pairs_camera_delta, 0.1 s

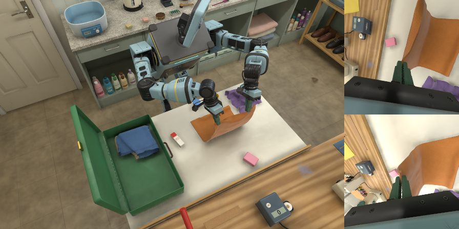R 232 38 1203, 34 76 56, -38 -44 82, 4. L 398 -28 1238, 5 87 49, -39 -43 81, 3. Base. Camera 1240, -3 -58 -81

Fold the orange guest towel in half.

R: position x=+8 y=+19 z=+3 rotation rx=+1.0 ry=+0.0 rz=+0.0 grip=-4 | L: position x=+7 y=+20 z=+4 rotation rx=+0.5 ry=-0.2 rz=+0.2 grip=-3 | base forward=+0 left=+0 turn_left=+0.0
